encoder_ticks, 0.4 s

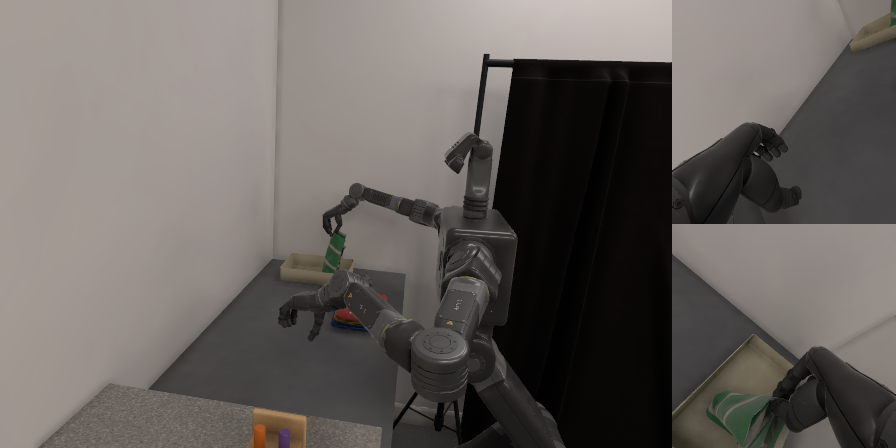R joints 62 74 -47 55 93 -62 -29, 498 -648 197, 4 0 -100, 100 6 4, 0, tips 15 27 123, 20 40 122, 6 41 122, -12 47 122, -28 49 110. L joints 48 75 -51 134 54 -49 34, 413 211 194, 22 -12 -97, -84 49 -26, 52, tips 15 -13 124, 21 -81 125, 4 -81 125, -13 -81 122, -27 -83 109. Torso joints 314. Base. Camera 178 1270 760, 15 -96 -26, -98 -17 6
2754,2889,1513,2676,3110,1345,1713,0,15,27,123,20,40,122,6,41,122,-12,47,122,-28,49,110,2592,2898,1471,3570,2661,1493,2431,52,15,-13,124,21,-81,125,4,-81,125,-13,-81,122,-27,-83,109,314,0,0,2048

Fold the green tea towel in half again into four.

2724,2868,1496,2662,3122,1436,1733,0,18,55,112,18,28,115,5,37,120,-12,46,122,-28,49,110,2591,2898,1471,3569,2661,1494,2431,52,15,-14,125,21,-81,125,4,-81,125,-13,-81,122,-27,-82,109,314,0,0,2048
